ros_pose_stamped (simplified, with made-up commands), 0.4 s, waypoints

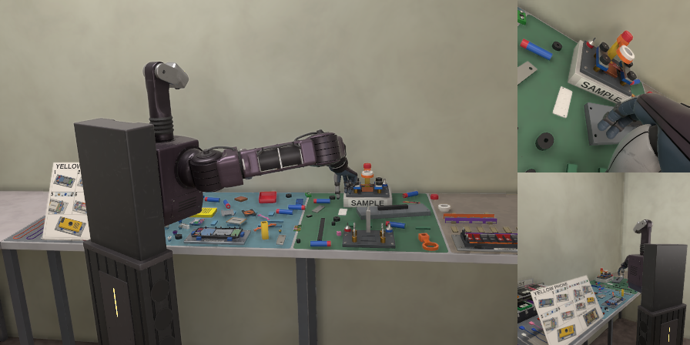R 624 -226 116, 0 -1 -100, 100 6 0, 54, tips 13 6 105, 20 73 105, 5 72 105, -8 33 55, -18 33 50. Base. Camera -849 -1158 669, 72 64 -26, 65 -75 -5
pose: {position: {x: 0.6244, y: -0.2261, z: 0.1157}, orientation: {x: 0.686, y: 0.727, z: -0.003, w: 0.001}}
gripper: {position: 0.0538}
thumb: {thumb_x: 0.0127, thumb_y: 0.0061, thumb_z: 0.1047}
index: {index_x: 0.0200, index_y: 0.0725, index_z: 0.1051}
middle: {middle_x: 0.0049, middle_y: 0.0724, middle_z: 0.1054}
ring: {ring_x: -0.0079, ring_y: 0.0335, ring_z: 0.0551}
little: {little_x: -0.0176, little_y: 0.0329, little_z: 0.0495}
base: {forward: 0.0000, left: 0.0000, turn_left: 0.000}

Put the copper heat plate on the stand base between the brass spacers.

pose: {position: {x: 0.6262, y: -0.1633, z: 0.1062}, orientation: {x: 0.536, y: 0.844, z: 0.003, w: 0.000}}
gripper: {position: 0.0540}
thumb: {thumb_x: 0.0126, thumb_y: 0.0058, thumb_z: 0.1040}
index: {index_x: 0.0201, index_y: 0.0726, index_z: 0.1051}
middle: {middle_x: 0.0049, middle_y: 0.0726, middle_z: 0.1054}
ring: {ring_x: -0.0079, ring_y: 0.0335, ring_z: 0.0552}
little: {little_x: -0.0175, little_y: 0.0329, little_z: 0.0496}
base: {forward: 0.0000, left: 0.0001, turn_left: 0.000}
